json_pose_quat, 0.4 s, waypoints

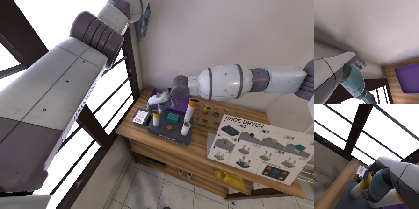R 555 -19 194, 0 0 -100, 40 92 0, 34, tips 22 29 153, 34 83 155, 9 84 154. L 924 47 549, -26 23 -94, -96 -4 26, 119, tips 21 14 152, 30 -130 154, 6 -130 154. Base. Camera 132 -4 712, 69 -3 -72, -5 -100 0
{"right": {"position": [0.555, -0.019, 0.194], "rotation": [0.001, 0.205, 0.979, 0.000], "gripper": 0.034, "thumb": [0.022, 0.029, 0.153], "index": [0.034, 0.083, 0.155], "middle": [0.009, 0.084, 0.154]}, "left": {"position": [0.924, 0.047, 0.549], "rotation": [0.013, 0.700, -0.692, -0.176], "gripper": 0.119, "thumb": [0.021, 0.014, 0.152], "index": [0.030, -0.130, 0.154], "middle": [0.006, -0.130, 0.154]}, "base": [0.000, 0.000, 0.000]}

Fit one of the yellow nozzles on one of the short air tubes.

{"right": {"position": [0.554, -0.019, 0.194], "gripper": 0.038, "thumb": [0.022, 0.027, 0.153], "index": [0.034, 0.085, 0.155], "middle": [0.009, 0.086, 0.154]}, "left": {"thumb": [0.021, 0.013, 0.152]}}
